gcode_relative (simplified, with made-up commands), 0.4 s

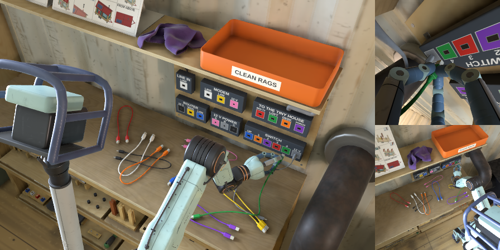R 683 -135 140, 84 -54 -1, 25 37 90, 5, tips 0 -12 146, 4 3 143, -11 8 147. Base. Camera -353 -337 1298, 61 37 -70, 51 -86 0

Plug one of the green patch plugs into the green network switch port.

G91 G1 X15.3 Y0.6 Z-0.8 A1.1 B1.2 C2.3 S0.0
M100 (middle) 1.1 -0.4 -0.8
